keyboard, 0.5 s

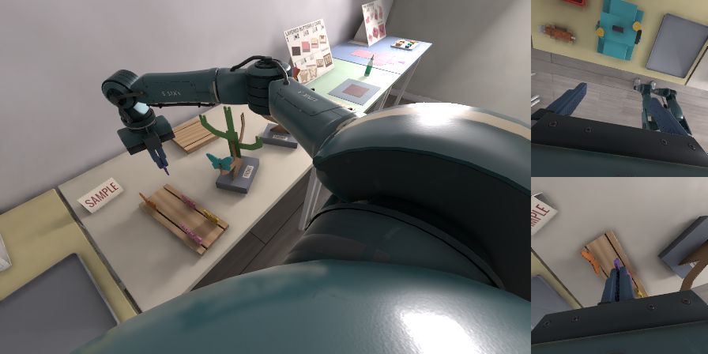R -290 404 432, 1 100 1, 78 -1 62, 4. L -563 166 -232, 0 100 0, 63 0 77, 110. Base. Head -51 47. Camera 559, 0 73 68, 100 0 0

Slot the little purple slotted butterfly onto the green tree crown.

R> d84 r73 e16 x4
